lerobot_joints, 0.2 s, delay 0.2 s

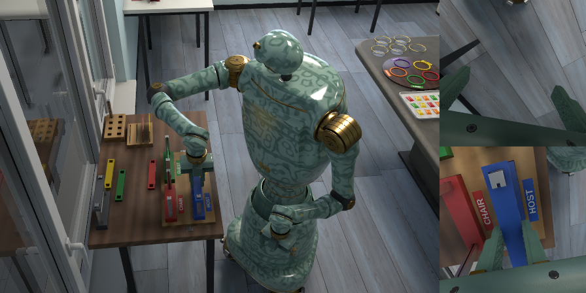R joints 94 25 -86 110 121 -113 66, 439 -62 902, 0 0 -100, -82 57 0, 25. L joints -3 9 -7 125 61 -140 76, 317 234 685, 0 0 -100, -18 98 0, 110. Torso joints 256. Base. Camera 1097 775 2029, -50 -55 -67, -75 66 2
{"right_j1.pos": 94.1, "right_j2.pos": 25.0, "right_j3.pos": -86.4, "right_j4.pos": 109.9, "right_j5.pos": 121.1, "right_j6.pos": -113.0, "right_j7.pos": 66.4, "right_grip.pos": 23, "left_j1.pos": -3.3, "left_j2.pos": 9.1, "left_j3.pos": -7.4, "left_j4.pos": 124.7, "left_j5.pos": 60.7, "left_j6.pos": -139.7, "left_j7.pos": 75.8, "left_grip.pos": 100, "t1.pos": 255.5, "forward.pos": 0.0, "left.pos": 0.0, "turn_left.pos": 0.0}

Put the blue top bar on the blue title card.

{"right_j1.pos": 94.4, "right_j2.pos": 24.9, "right_j3.pos": -86.9, "right_j4.pos": 110.0, "right_j5.pos": 121.4, "right_j6.pos": -113.3, "right_j7.pos": 66.7, "right_grip.pos": 34, "left_j1.pos": -3.3, "left_j2.pos": 9.0, "left_j3.pos": -7.4, "left_j4.pos": 124.8, "left_j5.pos": 60.8, "left_j6.pos": -139.9, "left_j7.pos": 75.9, "left_grip.pos": 100, "t1.pos": 255.3, "forward.pos": 0.0, "left.pos": 0.0, "turn_left.pos": 0.0}
